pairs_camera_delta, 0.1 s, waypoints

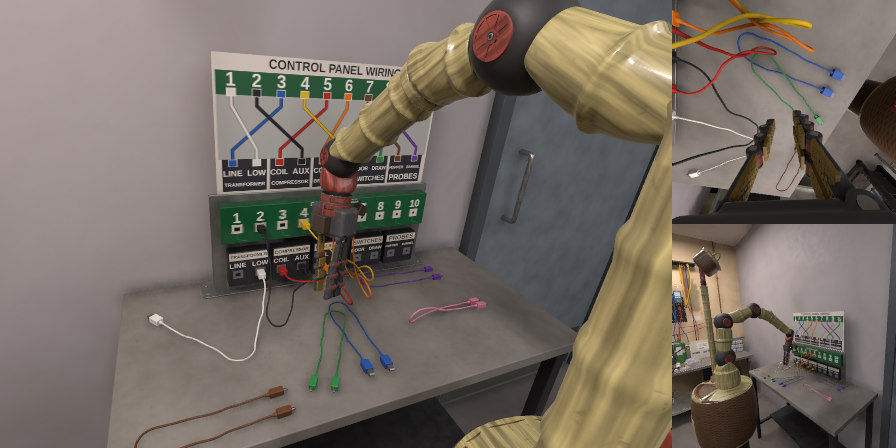R -22 134 841, -12 96 25, 73 25 -63, 29. Base. Camera 612, 8 -91 -40

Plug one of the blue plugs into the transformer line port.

position x=+29 y=+33 z=-14 rotation rx=+0.3 ry=-21.0 rz=-9.7 | base forward=+1 left=-1 turn_left=+0.0
